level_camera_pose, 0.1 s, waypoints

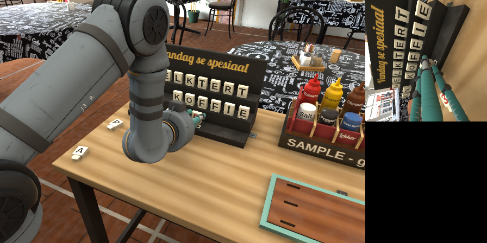R 39 448 643, 38 38 84, 69 49 -53, 35. Base. Camera 511, 0 58 81, 100 -1 0
R510612411538538584569549447035 B500500500

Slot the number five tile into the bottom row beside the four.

R510614411538538584569549447027
